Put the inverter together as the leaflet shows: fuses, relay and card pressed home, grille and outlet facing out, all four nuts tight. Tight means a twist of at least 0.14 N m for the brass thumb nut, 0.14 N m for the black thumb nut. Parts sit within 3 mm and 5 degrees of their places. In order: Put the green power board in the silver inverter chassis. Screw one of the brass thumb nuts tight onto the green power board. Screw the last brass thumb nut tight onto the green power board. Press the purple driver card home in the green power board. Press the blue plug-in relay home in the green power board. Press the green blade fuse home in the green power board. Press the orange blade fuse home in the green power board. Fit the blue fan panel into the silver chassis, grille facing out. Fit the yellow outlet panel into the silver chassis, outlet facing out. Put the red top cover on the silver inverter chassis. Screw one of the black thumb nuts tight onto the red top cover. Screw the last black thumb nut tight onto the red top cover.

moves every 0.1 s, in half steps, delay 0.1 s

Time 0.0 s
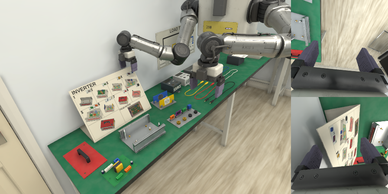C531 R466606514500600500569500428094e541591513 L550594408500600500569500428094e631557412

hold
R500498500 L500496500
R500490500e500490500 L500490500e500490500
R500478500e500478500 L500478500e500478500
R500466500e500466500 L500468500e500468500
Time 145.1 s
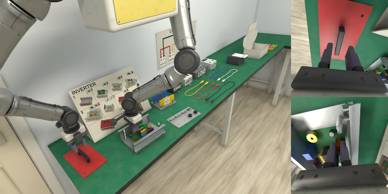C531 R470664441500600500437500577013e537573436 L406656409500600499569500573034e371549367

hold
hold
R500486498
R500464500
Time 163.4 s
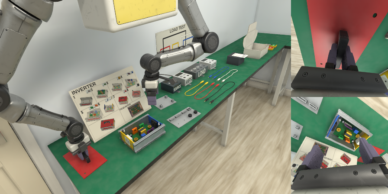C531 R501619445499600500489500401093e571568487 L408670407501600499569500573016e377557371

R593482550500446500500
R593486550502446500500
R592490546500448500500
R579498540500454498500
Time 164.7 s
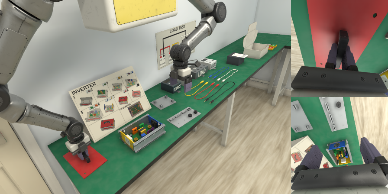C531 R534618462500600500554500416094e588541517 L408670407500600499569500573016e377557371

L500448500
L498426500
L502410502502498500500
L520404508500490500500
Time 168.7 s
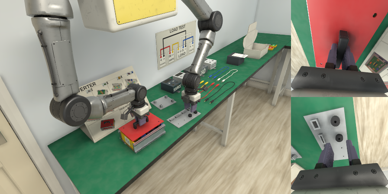C531 R550659469500600500560500420033e582551512 L480651438500600501437500578016e431580377

L500504500
L502508500
L502510500500498498500e495502507
L500512500
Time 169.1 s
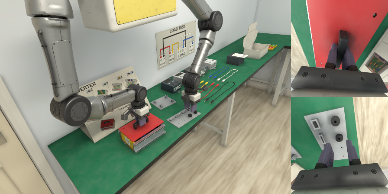C531 R550659469500600500560500420033e582551512 L480652438500600501437500578016e431580377

L500514502500500500500
L502512500
L500508500
hold
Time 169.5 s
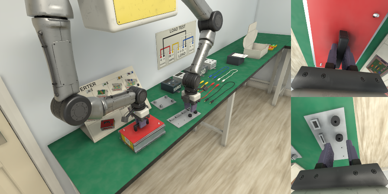C531 R550659469500600500560500420033e582551512 L480655437501600500437500577016e431580378

hold
R498526502 L500504500500500500512
R498550502500498500500
R498554500
R500544502500500498481
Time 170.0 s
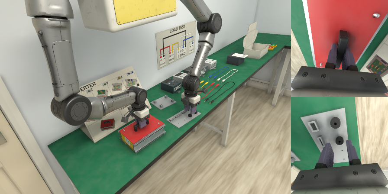C531 R549664470500600500560500420033e580554510 L480655437501600500437500577016e431580378

R500528502e483516495
R500512500500500500500e490508500
hold
hold
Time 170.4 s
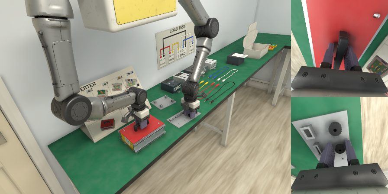C531 R549671470500600500560500420025e577558508 L480655438501600500437500577028e431581379

hold
hold
R500500500500500500493
R500500500500500500504
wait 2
L497474494
L490448488500500500532
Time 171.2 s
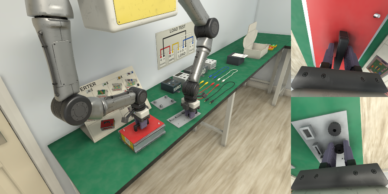C531 R549671470500600500560500420021e577558508 L480655437501600500437500577028e431580378

L471436465
L452436442
L439446426
L434458419
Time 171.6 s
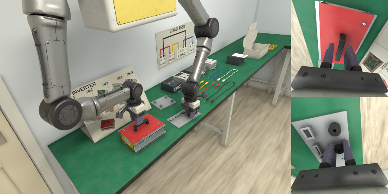C531 R550671470500600500560500420021e577558508 L475643430501600500437500577028e423577369

L432470417
L431476415
L431480413
L429484414
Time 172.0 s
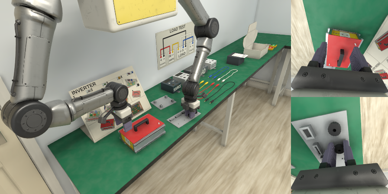C531 R549671470500600500560500420021e577558508 L461635413501600500437500577060e409567352

L429490414
L432494417
L441502426
L454508441
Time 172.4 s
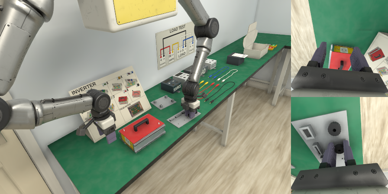C531 R549671470500600500560500420021e577558508 L446632394501600500437500577060e396552339

L474518468
L490524490e495502507
L500518500
hold
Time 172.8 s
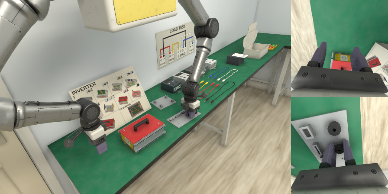C531 R549671470500600500560500420021e577558508 L439636386501600500437500577060e391545336

hold
hold
hold
R500496500
R500476500
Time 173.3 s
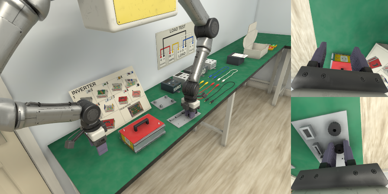C531 R549671470500600500560500420021e577558508 L439637386501600500437500577060e391546337

R498452500500496500500
R480434493500478500500
R459426485500456500500
R432436476500432500500
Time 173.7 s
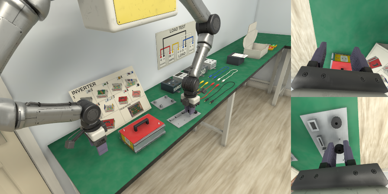C531 R548662469500600500565500424021e579553512 L439637386501600500437500577060e391546337

R417452469500414500500
R408464464500402500500e427538524
R404470463500398500500e413544522
R404476465500398500500e402546518
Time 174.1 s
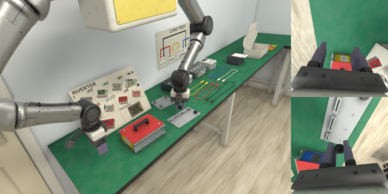C531 R532650463500600500597500474021e570557517 L439637386501600500437500577060e391546337

R404480465498398500500e391544516
R404484465498396500500e380540512
R404486465500396500500e369534508
R406486465500398500500 L500500500
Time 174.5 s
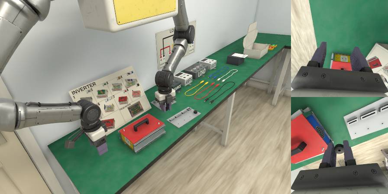C531 R511646455500600500587500549021e547566521 L439637386501600500437500577060e391546337

R404488465500398500500
R404492465500398500500
R404492463500396500500
R404492465500396500500e371490475
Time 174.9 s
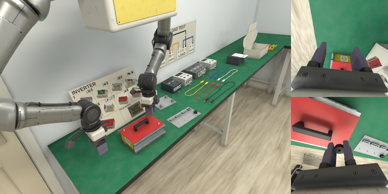C531 R491643447500600500529500596021e516570520 L439637386501600500437500577060e391546337

R406494465500398500500e384484469
R408498464500398498500e399484462
R406500467500402500500e401476460
R421504470498416500500e409472462
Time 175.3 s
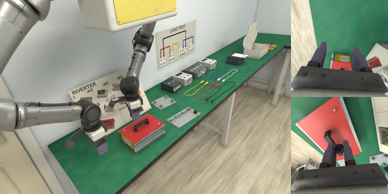C531 R470642439500600501453499589021e490567513 L439637386501600500437500577060e391546337

R441508477498434500500e429474467
R469516487500464500500
R489522498500488500500
R502516502
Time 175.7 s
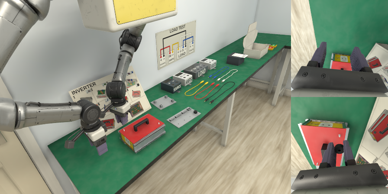C531 R457644434500600500418500557021e475562505 L439637386501600500437500577060e391546337

hold
hold
R500522498
R497542496
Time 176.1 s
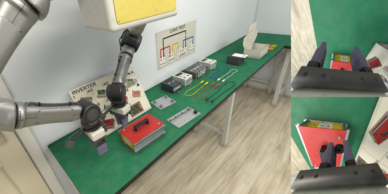C531 R457646434500600500417500556021e475563505 L439637386501600500437500577060e391546337

R499538496
R500526498
R498520502
R500516500500508500500
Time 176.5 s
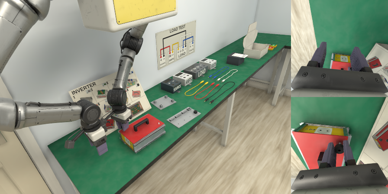C531 R457654434500600500417500556021e477565501 L439637386501600500437500577060e391546337

R500508500500550500500
R500504498500594500500
R500504498500614500500
R500504498500620500500
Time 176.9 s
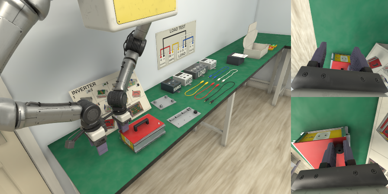C531 R457655434500600500442500581021e483569500 L439637386501600500437500577060e391546337

R500504498500620500500
R500504498500620500500
R500504498500620500500
R500504498500622500500
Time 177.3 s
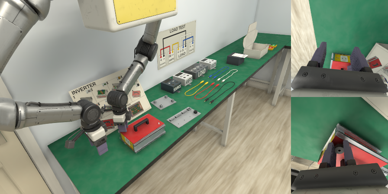C531 R457655434500600500525500597021e497576496 L439637386501600500437500577060e391546337

R500504498500622500500
R500504498500620500500
R500504498500620500500
R500504498500620500500
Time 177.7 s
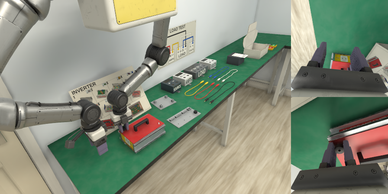C531 R457655434500600500591500541021e511580488 L439637386501600500437500577060e391546337

R500504498500620498500
R500504498500620498500
R500504498500622500500
R500504498500622500500
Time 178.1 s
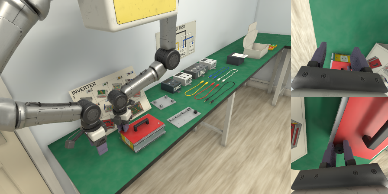C531 R457655434500600500590500456021e522582475 L439637386501600500437500577060e391546337

R500504498500620500500
R498502498500620500500
R498502498500620500500
R498502498500620500500
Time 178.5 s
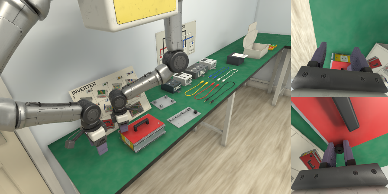C531 R457655434500600500522500403021e529581460 L439637386501600500437500577060e391546337

R498502498500620500500
R498502498500620500500e502478426
R500502500500618500500e499480441
R500502500500616500500e498488468
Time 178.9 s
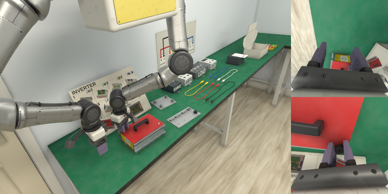C531 R457655434500600500439500421021e531576443 L439637386501600500437500577060e391546337

R500502500500614500500e498496490
R500502500500614500500e500500500
R500502500500614500500e498500500
R500502498500616500500e498500500
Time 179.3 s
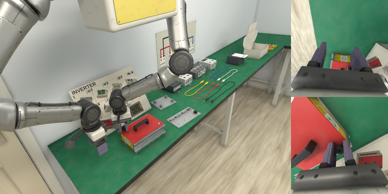C531 R457656434500600500400500493021e531575439 L439637386501600500437500577060e391546337

R500502498500616500500e499498494
R500502500500614500500e499498494
R500502500500584500500e499498494
R500502500500540500500
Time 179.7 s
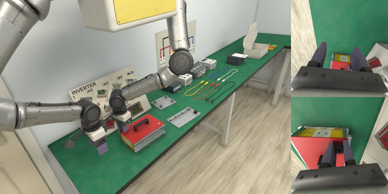C531 R457656434500600500428500570021e531574438 L439637386501600500437500577060e391546337

hold
hold
R500502500500500500510
R500502500500500500508
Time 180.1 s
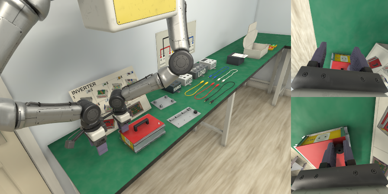C531 R457656434500600500442500581021e531574437 L439637386501600500437500577060e391546337

hold
hold
R498498500500492500500
R498498500500458500500
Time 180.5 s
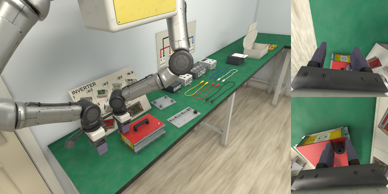C531 R457656434500600500441500581029e531574437 L439637386501600500437500577060e391546337

R498498500500422500500e504520554
R500500502500398500500
R500500502500384500500e497524580
R500500500500380500500
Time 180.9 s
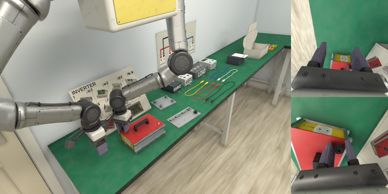C531 R457655434500600500405500533029e531578447 L439637386501600500437500577060e391546337

R500500502500380500500
R500500500498380500500e478512579
R500500500500380498500
R500502502500380500500
